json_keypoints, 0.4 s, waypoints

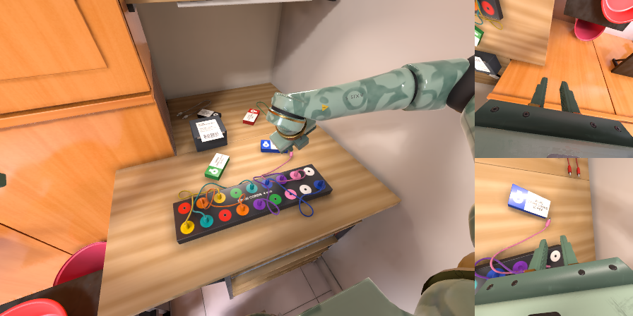R 504 -334 108, 29 -48 -83, 6 -85 52, 26. L 452 273 267, 50 0 -87, 0 100 0, 26. Base. Head -20 47. Camera 180 -28 482, 64 -24 -73, -34 -94 0
{"right": {"points": [469.1, -276.3, 207.7, 502.5, -314.6, 96.6, 505.4, -353.6, 120.3]}, "left": {"points": [392.2, 272.9, 371.1, 451.9, 296.0, 267.1, 451.7, 250.3, 266.9]}, "base": [0.0, 0.0, 0.000], "head": [-0.351, 0.816]}

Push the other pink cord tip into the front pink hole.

{"right": {"points": [476.3, -303.0, 196.2, 534.7, -334.3, 93.5, 519.3, -375.0, 107.3]}, "left": {"points": [392.1, 273.2, 370.8, 451.8, 296.2, 266.8, 451.7, 250.6, 266.6]}, "base": [0.1, 0.0, 0.000]}
